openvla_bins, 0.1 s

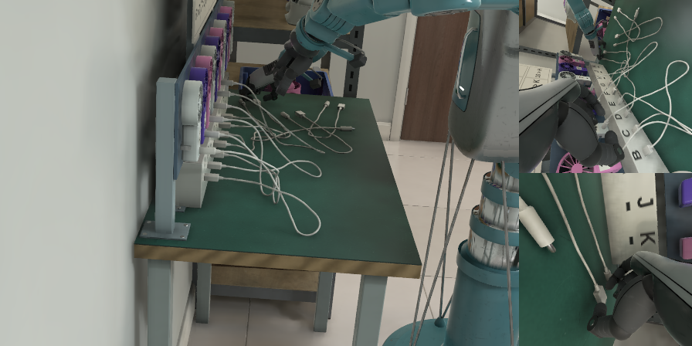R -7 -192 1992, -22 56 80, -95 7 -31, 15, tips 17 26 106, 18 68 107, 7 43 74. L 29 -154 1411, -55 78 30, 5 38 -92, 18, tips 17 -24 106, 17 -70 108, 7 -44 75. Base. Camera 605, 6 -92 -39

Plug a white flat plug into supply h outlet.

129 129 129 128 128 128 40 128 128 128 128 128 128 128 128 128 128 128 128 128 128 128 47 128 128 128 128 128 128 128 128 128 128 128 128
